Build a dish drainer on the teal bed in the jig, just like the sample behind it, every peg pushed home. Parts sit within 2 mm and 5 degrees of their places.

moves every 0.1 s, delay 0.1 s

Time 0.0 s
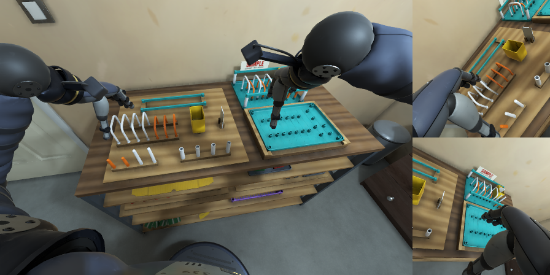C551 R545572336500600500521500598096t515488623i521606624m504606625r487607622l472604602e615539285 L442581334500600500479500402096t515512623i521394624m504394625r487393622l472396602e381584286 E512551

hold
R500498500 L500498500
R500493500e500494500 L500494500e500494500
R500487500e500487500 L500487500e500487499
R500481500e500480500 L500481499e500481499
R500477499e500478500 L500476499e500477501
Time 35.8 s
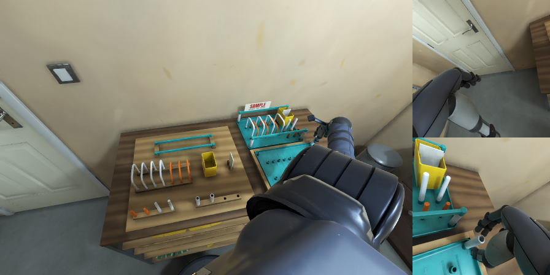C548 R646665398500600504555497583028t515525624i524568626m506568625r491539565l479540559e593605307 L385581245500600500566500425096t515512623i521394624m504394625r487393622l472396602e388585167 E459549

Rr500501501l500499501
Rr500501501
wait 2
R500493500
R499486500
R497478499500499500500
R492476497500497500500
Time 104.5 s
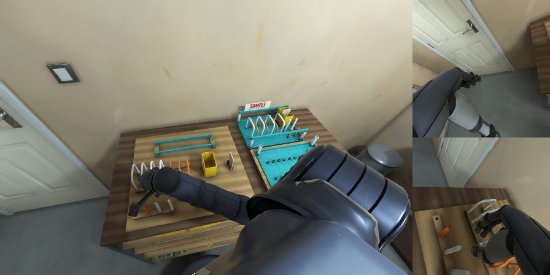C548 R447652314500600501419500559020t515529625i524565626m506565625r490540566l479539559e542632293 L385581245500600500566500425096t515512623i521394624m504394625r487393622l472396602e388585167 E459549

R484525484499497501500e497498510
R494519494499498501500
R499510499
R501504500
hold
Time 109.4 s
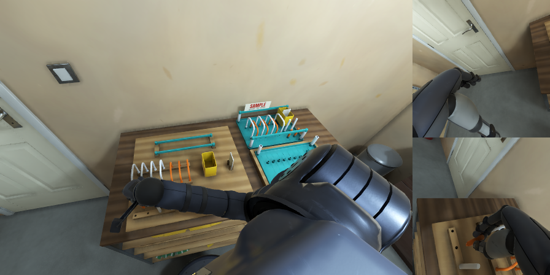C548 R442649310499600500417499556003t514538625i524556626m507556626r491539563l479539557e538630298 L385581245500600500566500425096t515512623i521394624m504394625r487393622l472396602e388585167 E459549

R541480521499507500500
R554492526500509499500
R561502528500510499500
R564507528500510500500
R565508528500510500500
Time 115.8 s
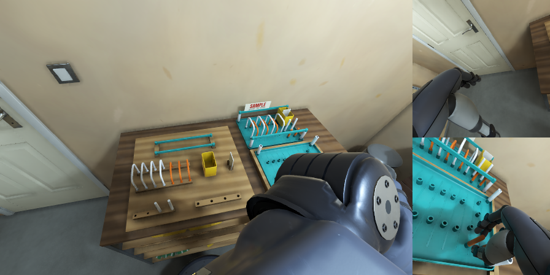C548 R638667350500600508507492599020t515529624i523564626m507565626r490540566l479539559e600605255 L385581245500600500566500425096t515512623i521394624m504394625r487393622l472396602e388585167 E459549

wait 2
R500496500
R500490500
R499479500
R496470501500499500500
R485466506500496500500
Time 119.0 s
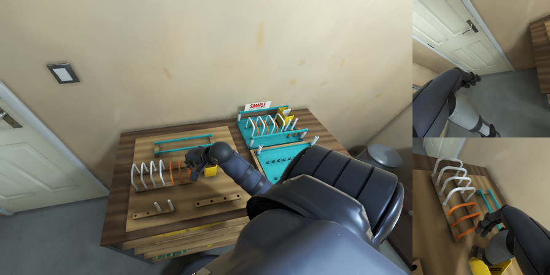C548 R484652340499600502423498564021t515529624i524564625m507565626r490540566l479539560e564630281 L385581245500600500566500425096t515512623i521394624m504394625r487393622l472396602e388585167 E459549

R446501455500495500500e468507498
R448501453499495500500e476503513
R456502457499496500500e480501518
R466502465499497500500e483501517
R479501477e488500510
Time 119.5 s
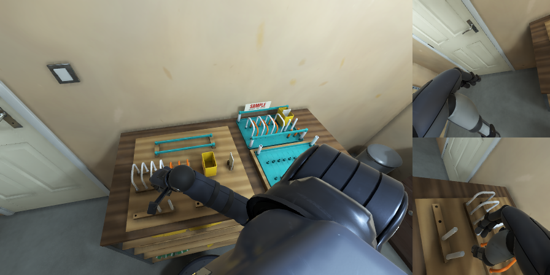C548 R459653319500600501418499557021t515529624i524564625m507565626r490540566l479539560e552632285 L385581245500600500566500425096t515512623i521394624m504394625r487393622l472396602e388585167 E459549

R490500488e493500503
R497500495499499500500e497501499
hold
hold
R500500501
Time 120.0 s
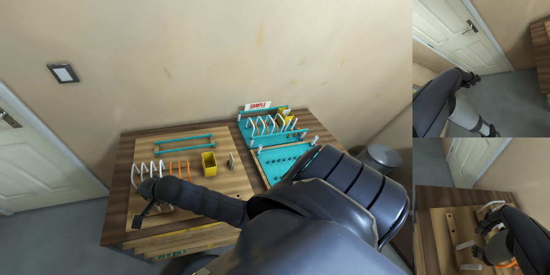C548 R453653312500600500417500556021t515529624i524564625m507565626r490540566l479539560e548632287 L385581245500600500566500425096t515512623i521394624m504394625r487393622l472396602e388585167 E459549

hold
hold
R500505500
R501511500
R501518500
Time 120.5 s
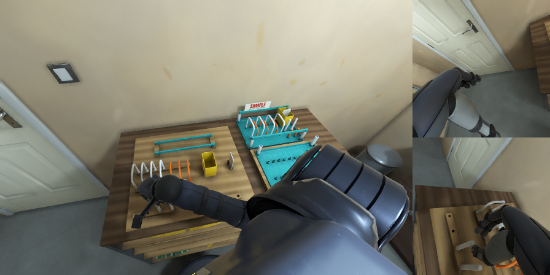C548 R453654312500600500417500556021t515529624i524564625m507565626r490540566l479539560e548632287 L385581245500600500566500425096t515512623i521394624m504394625r487393622l472396602e388585167 E459549

R500521500
R500519500
R500514499
R500507499
hold
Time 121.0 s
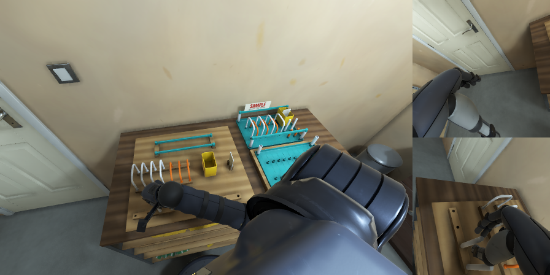C548 R453663312500600500417500556021t515529624i524564625m507565626r490540566l479539560e551632285 L385581245500600500566500425096t515512623i521394624m504394625r487393622l472396602e388585167 E459549

hold
Rt500503501i500497501m500495500
Rt500504501m500494500
Rt500504500i500495500
Rt500506500i500493500m500494500
Rt500506500i500493500m500494500
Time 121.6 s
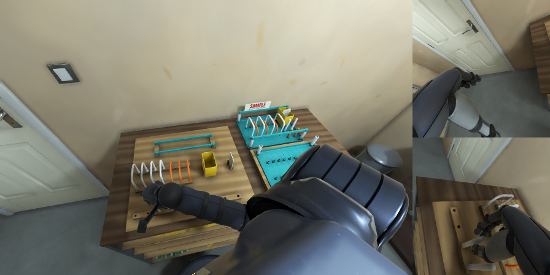C548 R453663312500600500417500556013t515532625i524561626m507560626r490540566l479539560e551632285 L385581245500600500566500425096t515512623i521394624m504394625r487393622l472396602e388585167 E459549

Rt500505500i500494500m500494500
Rt500506499i500493499m500494499
Rt500504499i500497499m500498499r500500499l500500499
Rr500501498l500500498
Ri499500499
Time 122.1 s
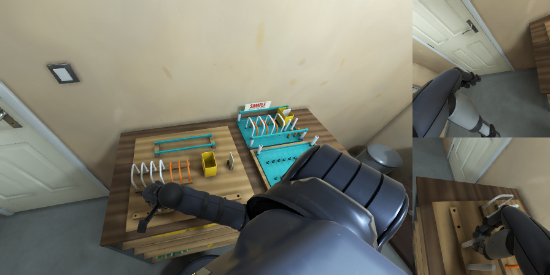C548 R453663312500600500417500556003t515536625i524554626m507554626r490540566l479539559e551632285 L385581245500600500566500425096t515512623i521394624m504394625r487393622l472396602e388585167 E459549

Rr500501498l500500498
hold
hold
Ri500498499m500499499r500499500
hold
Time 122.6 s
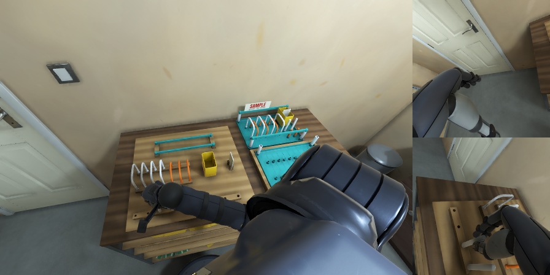C548 R453663312500600500417500556003t515536625i524555626m507555626r490541563l478539557e551632285 L385581245500600500566500425096t515512623i521394624m504394625r487393622l472396602e388585167 E459549

hold
Rr500499500
Rt501503499
hold
hold
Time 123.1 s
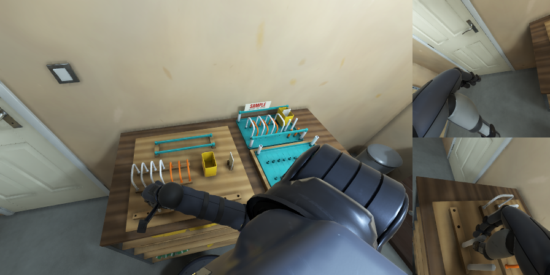C548 R453663312500600500417500556003t515537625i524555625m507555626r490539563l478539557e551632285 L385581245500600500566500425096t515512623i521394624m504394625r487393622l472396602e388585167 E459549

hold
hold
R501496500
R501490500
R501479501
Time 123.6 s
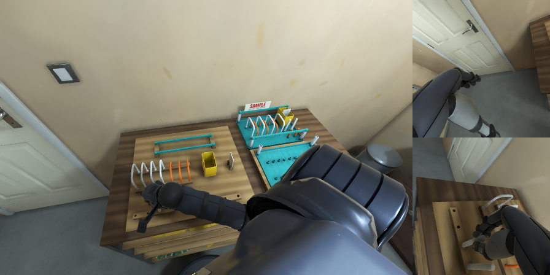C548 R453662312500600500417500556003t515537625i524555625m507555625r490539563l478539557e551632285 L385581245500600500566500425096t515512623i521394624m504394625r487393622l472396602e388585167 E459549

R502469503
R509463510500502500500
R517462520500504500500
R530463534500507500500
R541468544500510500500
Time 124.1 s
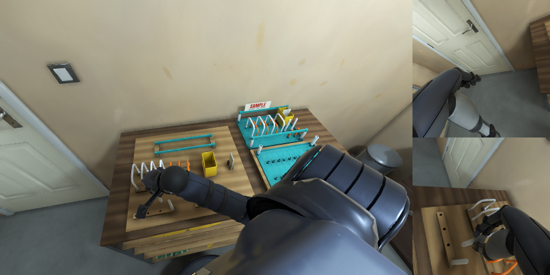C548 R459645318499600500419499559003t515537625i524555625m507555625r490539563l478539557e550632289 L385581245500600500566500425096t515512623i521394624m504394625r487393622l472396602e388585167 E459549

R549478549500512500500
R552489549500512499500
R553496546500513499500
R554498544500513500500
R555499541500513500500
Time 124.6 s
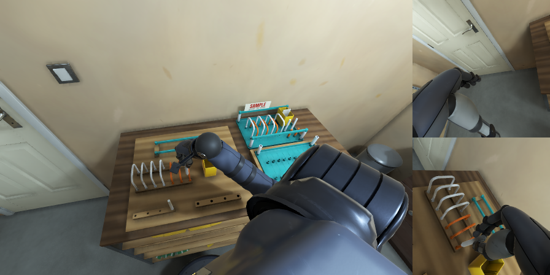C548 R485637343499600500434499576003t515537625i524555625m507555625r490539563l478539557e564627296 L385581245500600500566500425096t515512623i521394624m504394625r487393622l472396602e388585167 E459549

R555499538500513499500
R556499535500513499500
R557499532500513500500
R558499529501513500500
R558500526501513499500
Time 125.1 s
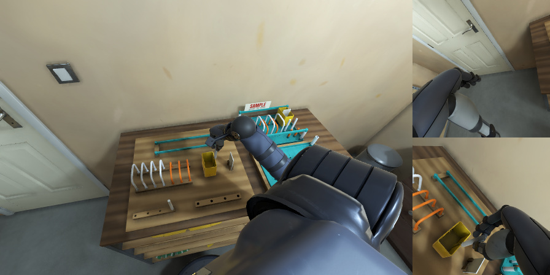C548 R515636362499600500454500589003t515537625i524555625m507555625r490539563l478539557e581620293 L385581245500600500566500425096t515512623i521394624m504394625r487393622l472396602e388585167 E459549

R559500523500512499500
R560499521500512499500
R561499518500513499500
R562499515500513500500
R563500512500513500500
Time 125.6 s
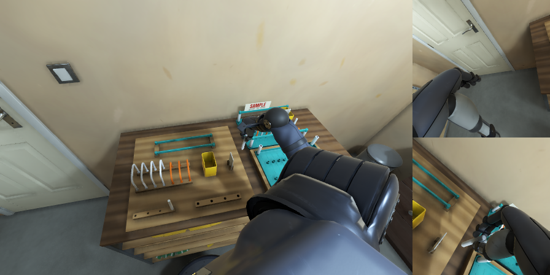C548 R547636373499600500476500597003t515537625i524555625m507555625r490539563l478539557e591615286 L385581245500600500566500425096t515512623i521394624m504394625r487393622l472396602e388585167 E459549

R563499509501513499500
R564499505500513499500
R565500503500513499500
R565500500500513500500
R566499497500513499500
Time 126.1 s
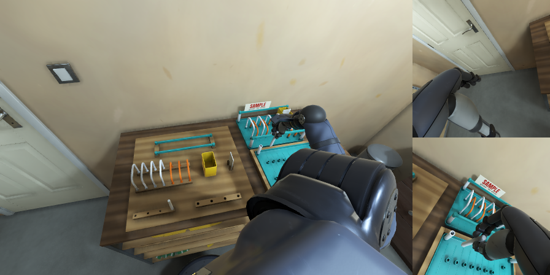C548 R585635377499600500502500600003t515537625i524555625m507555625r490539563l478539557e597612277 L385581245500600500566500425096t515512623i521394624m504394625r487393622l472396602e388585167 E459549

R567499495500513499500
R568499492500512499500
R569501488500512500500
R569504486500513500500
R568515484500513499500
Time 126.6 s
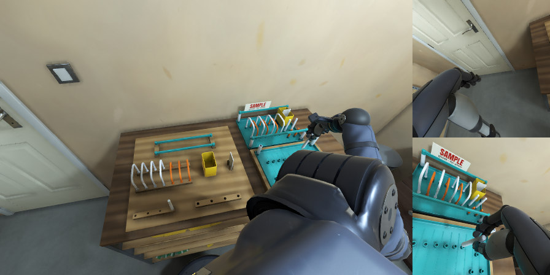C548 R618635373498600500523500597003t515537625i524555625m507555625r490539563l478539557e600608274 L385581245500600500566500425096t515512623i521394624m504394625r487393622l472396602e388585167 E459549

R563526483500512499500
R551535484500509499500
R537537488500507499500
R521529493
R508517497
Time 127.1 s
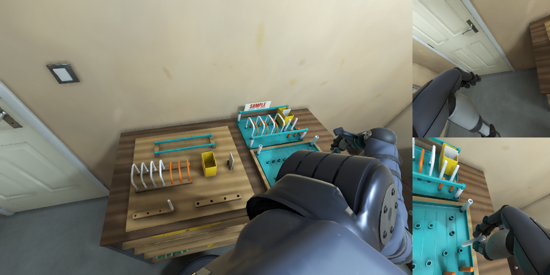C548 R646651365499600500539501592003t515537625i524555625m507555625r490539563l478539557e600608272 L385581245500600500566500425096t515512623i521394624m504394625r487393622l472396602e388585167 E459549

R500507500
R499502500
hold
hold
R500502498499501499500
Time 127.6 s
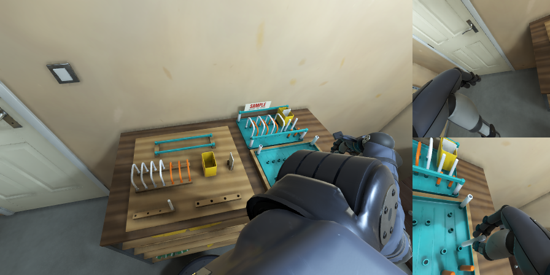C548 R647653365499600500539500592003t515537625i524555625m507555625r490539563l478539557e600609273 L385581245500600500566500425096t515512623i521394624m504394625r487393622l472396602e388585167 E459549

R500503497
R499503497499500499500
R500502498
R500503499499500500500
R500505500
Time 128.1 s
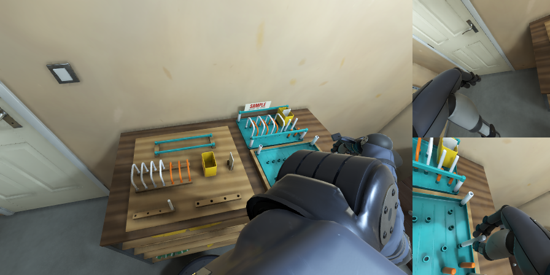C548 R647655363501600499540501592003t515537625i524555625m507555625r490539563l478539557e600609272 L385581245500600500566500425096t515512623i521394624m504394625r487393622l472396602e388585167 E459549

R500507500
R500507500
R500506500
R500506500
R500506500
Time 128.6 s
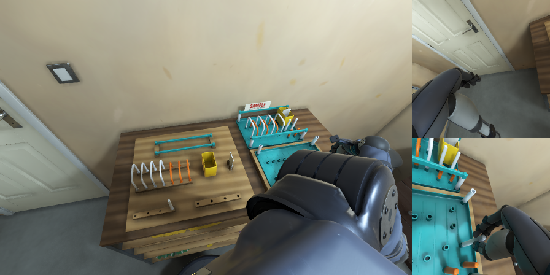C548 R647658363501600498540501592003t515537625i524555625m507555625r490539563l478539557e599610272 L385581245500600500566500425096t515512623i521394624m504394625r487393622l472396602e388585167 E459549

R500504500
R500502500
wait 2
Rt500501500i500499500m500499500
Rt500500501i500501500m500500501
Rt500498500i500502500m500502500
Rt500497500i500503500m500503500
Rt500496499i500504500m500505499
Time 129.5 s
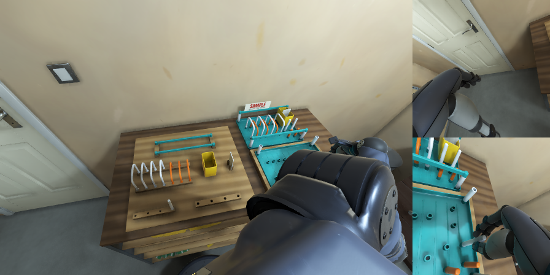C548 R647660363501600498540501592006t515535625i524556625m507556626r490539563l478539557e599610273 L385581245500600500566500425096t515512623i521394624m504394625r487393622l472396602e388585167 E459549

Rt500493500i500507500m500508500r500500501l500500501
Rt500495500l500500502
Rt500497500r500500502
Rr500501501
Ri499501500r500501501l501500501
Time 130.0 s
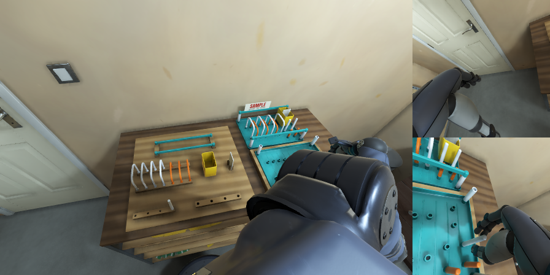C548 R647660363501600498540501592020t515529625i524564625m507564625r490539565l478539559e598610273 L385581245500600500566500425096t515512623i521394624m504394625r487393622l472396602e388585167 E459549

Rr500501501
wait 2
R500494500
R500487500
R499477500
R496472501
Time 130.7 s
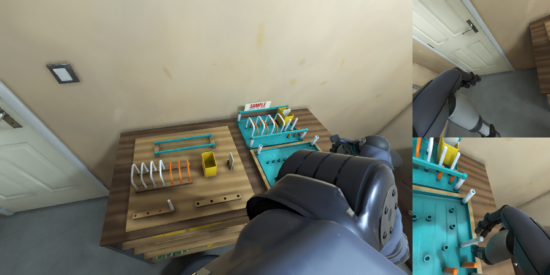C548 R647656363501600498540501592020t515529625i523564625m507564625r490540566l479539559e599609272 L385581245500600500566500425096t515512623i521394624m504394625r487393622l472396602e388585167 E459549

R486478505500499500500
R474489510500497500500
R457497515499496500500
R442500519499495501500
R434502519500493501500
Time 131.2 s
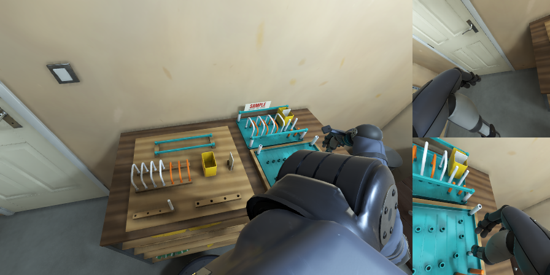C548 R629648369501600498535502594020t515529625i523564625m507564625r490540566l479539559e597611272 L385581245500600500566500425096t515512623i521394624m504394625r487393622l472396602e388585167 E459549

R432502517500492501500
R432502514500491500500
R432502511500491500500
R433502507500491501500
R434502505500490501500
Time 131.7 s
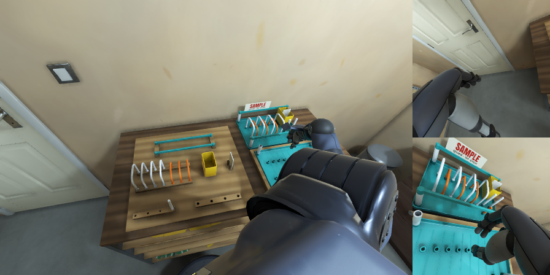C548 R596649376501600498521502598020t515529625i523564625m507564625r490540566l479539559e591616275 L385581245500600500566500425096t515512623i521394624m504394625r487393622l472396602e388585167 E459549

R436502502500489501500
R436502498500488501500
R437502495500488501500
R438502492500487501500
R439502489500487501500
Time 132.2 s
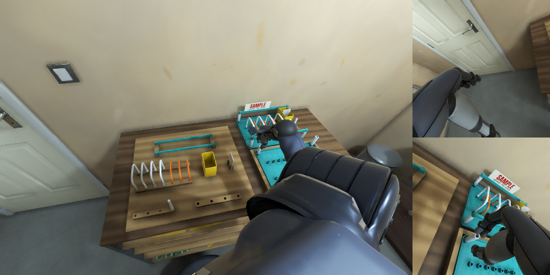C548 R562650376501600498501502600020t515529625i523564625m507564625r490540566l479539559e584622277 L385581245500600500566500425096t515512623i521394624m504394625r487393622l472396602e388585167 E459549

R440501486500486501500
R440502482500485501500
R441502479500485501500
R443502476500485500500
R443502473500484501500
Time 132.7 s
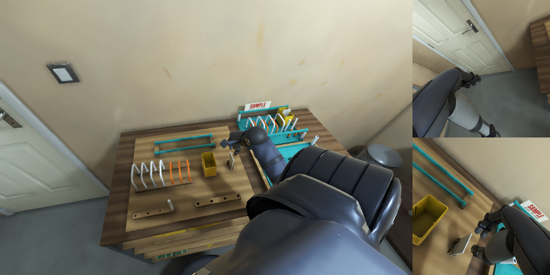C548 R530651366501600499474501597020t515529625i523564625m507564625r490540566l479539559e577625278 L385581245500600500566500425096t515512623i521394624m504394625r487393622l472396602e388585167 E459549

R444501469500483501500
R445501466500482501500
R446502463500482501500
R446502460500482501500
R448502457500481500500
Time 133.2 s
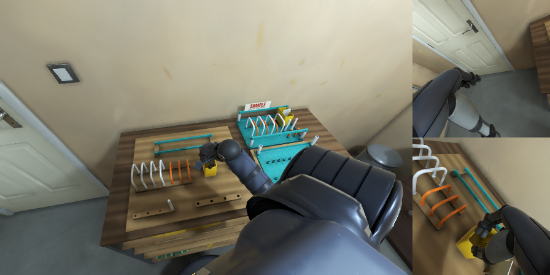C548 R497652346501600500442500582020t515529625i523564625m507564625r490540566l479539559e568629277 L385581245500600500566500425096t515512623i521394624m504394625r487393622l472396602e388585167 E459549

R449502454499480501500
R450502451499479501500
R452502450500480501500
R459501455500483501500e488503505
R468501462500486501500e494501513
